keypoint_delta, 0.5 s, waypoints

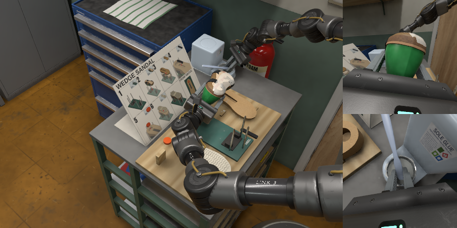R 281 1045 1255, -55 84 -6, -39 -19 90, 17. L 154 843 869, 54 -6 84, 81 29 -51, 74. Base. Camera 1096, 0 74 67, 100 0 0

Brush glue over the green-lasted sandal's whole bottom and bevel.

R500486500494496515507503485 L469494505502526486547478475 B500500500
